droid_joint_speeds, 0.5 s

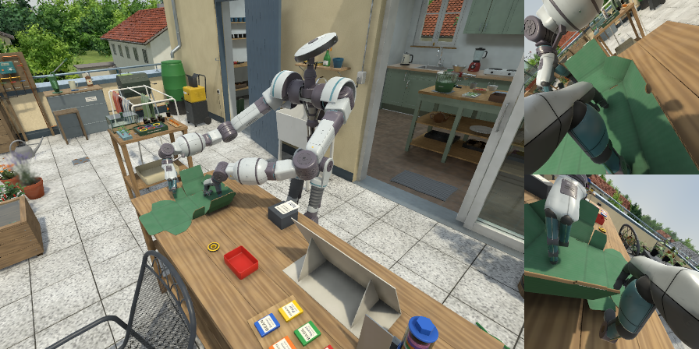R joints 49 35 -23 55 81 -72 -69, 789 -395 44, 7 10 -99, 51 85 12, 29, tips 25 24 134, 24 92 135, 9 54 93. L joints 68 13 -84 75 78 -47 -32, 656 -202 17, 8 0 -100, -8 100 -1, 88, tips 22 17 150, 21 -128 153, 8 -54 93. Torso joints 567. Base. Camera 1407 971 934, -62 -62 -49, -70 72 -2

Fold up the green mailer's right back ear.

[-0.01, -0.02, -0.09, 0.20, -0.05, 0.03, 0.23, 0.79, -0.002, 0.000, 0.000, 0.000, 0.000, 0.000, 0.000, 0.000, 0.000, 0.00, -0.01, 0.00, -0.01, 0.00, 0.00, 0.00, 0.39, 0.000, 0.000, 0.000, 0.000, 0.000, 0.000, 0.000, 0.000, 0.000, -0.001, 0.000, 0.000, 0.000]
